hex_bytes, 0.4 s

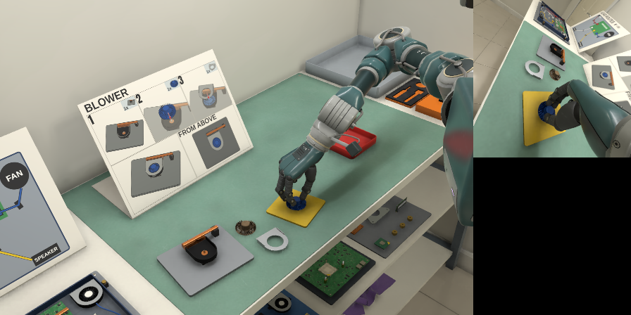R 111 798 954, -1 100 0, -92 -1 -38, 16, tips 14 33 125, 23 62 126, 6 64 125, -10 40 66, -22 39 60. Base. Camera 832, -3 58 82, 100 5 0

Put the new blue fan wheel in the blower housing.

84090658A80380A7C8FFF80C8697D97FB78D7E68007B67E780A8017DF80B7FF7DA800800800
